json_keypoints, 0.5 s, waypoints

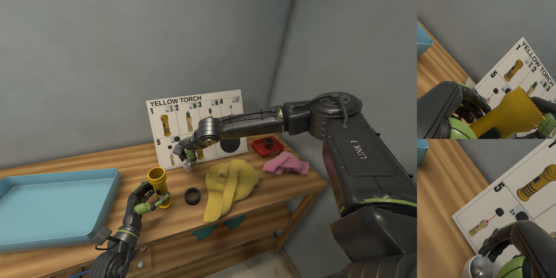R 551 -129 83, 0 1 -100, 94 35 0, 36, tips 15 21 124, 24 72 126, 7 72 125, -10 40 58, -21 40 53. L 460 -7 93, 36 -93 0, -93 -36 0, 54, tips 15 -12 124, 21 -81 125, 4 -82 126, -12 -82 122, -27 -84 109. Base. Head -22 38. Camera 102 -33 553, 73 -29 -62, -37 -93 0
{"right": {"points": [551.4, -130.2, 203.1, 525.2, -139.1, 83.1, 577.5, -119.7, 83.2], "thumb": [15.0, 21.3, 124.2], "index": [23.7, 72.2, 125.5], "middle": [6.6, 72.0, 125.2], "ring": [-9.6, 40.0, 58.4], "little": [-21.2, 39.5, 52.8]}, "left": {"points": [417.1, 104.8, 92.9, 425.3, -20.6, 92.8, 494.7, 6.0, 92.5], "thumb": [15.1, -12.2, 124.4], "index": [20.9, -81.3, 125.4], "middle": [4.1, -81.6, 125.5], "ring": [-12.5, -82.3, 121.7], "little": [-27.5, -83.9, 109.3]}, "base": [0.0, 0.0, 0.000], "head": [-0.384, 0.665]}

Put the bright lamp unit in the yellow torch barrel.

{"right": {"points": [538.7, -114.1, 306.9, 518.6, -117.3, 186.9, 558.7, -110.1, 186.9], "thumb": [15.9, 33.9, 121.7], "index": [22.6, 64.8, 124.1], "middle": [6.5, 65.4, 123.5], "ring": [-9.7, 40.8, 57.0], "little": [-21.1, 40.3, 51.5]}, "left": {"points": [417.0, 105.1, 92.7, 425.4, -20.2, 92.7, 494.5, 6.3, 92.4], "thumb": [15.2, -12.3, 124.4], "index": [20.9, -81.4, 125.4], "middle": [4.1, -81.4, 125.5], "ring": [-12.5, -82.1, 121.7], "little": [-27.9, -84.2, 109.4]}, "base": [0.0, -0.2, 0.000]}
